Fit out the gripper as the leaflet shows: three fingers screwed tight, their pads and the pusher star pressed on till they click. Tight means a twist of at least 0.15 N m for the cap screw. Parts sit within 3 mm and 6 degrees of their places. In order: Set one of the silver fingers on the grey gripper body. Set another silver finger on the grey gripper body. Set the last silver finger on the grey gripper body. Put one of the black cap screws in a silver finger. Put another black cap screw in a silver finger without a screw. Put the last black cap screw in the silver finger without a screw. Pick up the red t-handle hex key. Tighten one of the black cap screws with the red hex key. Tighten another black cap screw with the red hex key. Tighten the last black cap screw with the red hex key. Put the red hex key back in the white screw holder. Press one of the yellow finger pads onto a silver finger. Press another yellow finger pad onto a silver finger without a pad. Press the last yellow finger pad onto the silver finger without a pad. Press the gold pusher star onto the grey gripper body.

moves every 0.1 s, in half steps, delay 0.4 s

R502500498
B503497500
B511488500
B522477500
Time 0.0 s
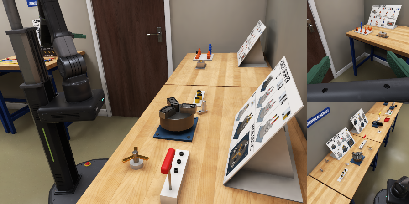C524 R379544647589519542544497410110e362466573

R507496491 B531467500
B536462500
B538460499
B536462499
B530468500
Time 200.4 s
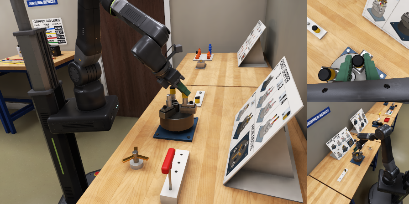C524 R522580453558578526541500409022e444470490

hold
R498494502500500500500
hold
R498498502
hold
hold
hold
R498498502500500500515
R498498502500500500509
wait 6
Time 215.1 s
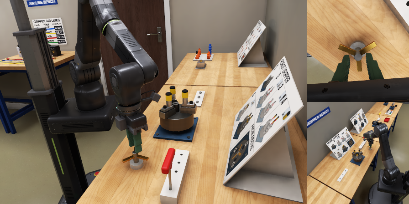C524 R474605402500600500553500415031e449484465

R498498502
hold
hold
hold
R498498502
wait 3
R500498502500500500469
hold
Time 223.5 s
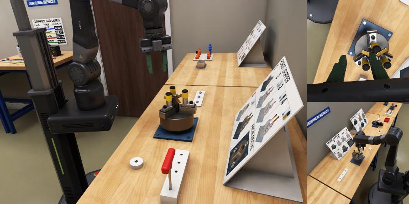C524 R496561465500600499598500520063e427462511

hold
hold
hold
hold
hold
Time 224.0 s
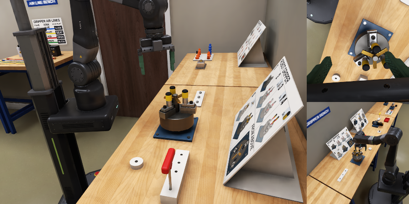C524 R497561465500600500598500520104e427462511

hold
hold
hold
hold
hold
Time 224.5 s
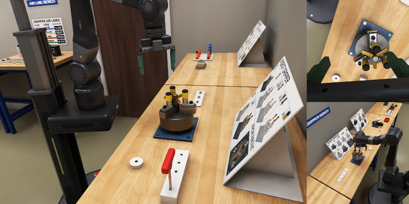C524 R497561465500600500598500520110e427462511

hold
hold
hold
hold
hold
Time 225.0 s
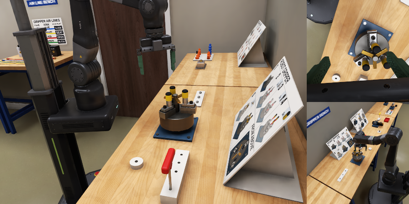C524 R497561465500600500598500520110e427462511

done
